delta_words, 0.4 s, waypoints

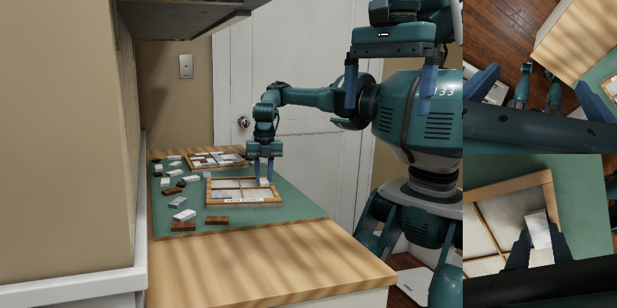R 101 349 1031, 0 100 -2, 100 0 5, 28. L 248 62 552, 0 100 0, -64 0 77, 110. Base. Camera 398, 0 25 97, 100 1 0

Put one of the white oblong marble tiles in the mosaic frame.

R right 2 down 4 near 2 tipaway 0 close 6 L right 0 B500500500
